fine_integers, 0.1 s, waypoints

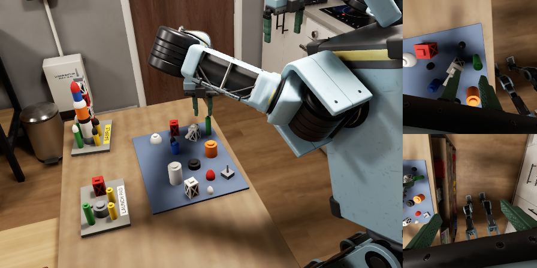R 432 2 342, 0 0 -100, 0 -100 0, 110. L 511 260 111, -1 1 -100, -61 -79 -1, 35. Base. Camera -395 772 768, 71 -39 -58, -52 -85 -6
43176,236,34246,-31407,-23,7,11000,51110,25974,11142,-29634,10065,148,3469,0,0,0

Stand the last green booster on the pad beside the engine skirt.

43166,233,34353,-31411,7,1,11000,51721,24468,11182,-29599,10213,22,3469,-4,5,-1
